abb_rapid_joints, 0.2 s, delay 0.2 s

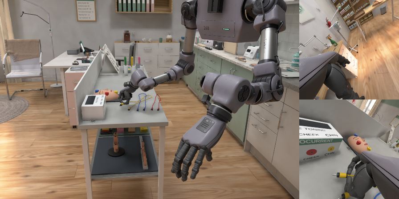R joints -13 14 94 -23 -73 98, 354 -454 32, 16 3 -99, 8 -100 -2, 0, tips 15 37 108, 21 53 109, 5 45 65, -12 42 58, -28 39 52. L joints 22 23 85 23 -71 -2, 592 425 184, 0 0 -100, -100 0 0, 96, tips 15 12 123, 26 -105 124, 5 -106 125, -16 -106 122, -40 -102 103. Torso joints 574. Base. Camera 997 823 559, -52 -79 -33, -84 55 1
T_ROB_R: MoveAbsJ [-13.3,13.9,94.3,-23.5,-73.3,98.3], vmax, fine, tool0;
T_ROB_R: g_MoveTo 0.0;
T_ROB_R: Set_thumb [15.4,36.6,107.9];
T_ROB_R: Set_index [21.4,52.8,109.3];
T_ROB_R: Set_middle [5.0,44.6,64.9];
T_ROB_R: Set_ring [-11.7,42.1,57.9];
T_ROB_R: Set_little [-27.5,39.4,52.5];
T_ROB_L: MoveAbsJ [22.1,22.7,85.3,23.2,-70.7,-1.8], vmax, fine, tool0;
T_ROB_L: g_MoveTo 96.0;
T_ROB_L: Set_thumb [15.0,12.0,123.1];
T_ROB_L: Set_index [25.9,-105.4,124.4];
T_ROB_L: Set_middle [5.0,-106.2,125.3];
T_ROB_L: Set_ring [-16.1,-106.3,121.7];
T_ROB_L: Set_little [-39.7,-102.0,103.2];
Set_torso [573.8];
Set_base [0.0,0.0,0.0];

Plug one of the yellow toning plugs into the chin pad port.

T_ROB_R: MoveAbsJ [-6.2,17.8,90.3,-33.6,-89.2,79.2], vmax, fine, tool0;
T_ROB_R: Set_thumb [16.4,43.3,105.1];
T_ROB_R: Set_index [20.9,46.3,105.3];
T_ROB_R: Set_middle [5.0,44.6,63.2];
T_ROB_R: Set_ring [-11.7,42.6,56.3];
T_ROB_R: Set_little [-27.5,39.8,51.6];
T_ROB_L: MoveAbsJ [22.0,22.7,85.3,23.2,-70.7,-1.8], vmax, fine, tool0;
Set_base [0.0,-0.1,0.0];
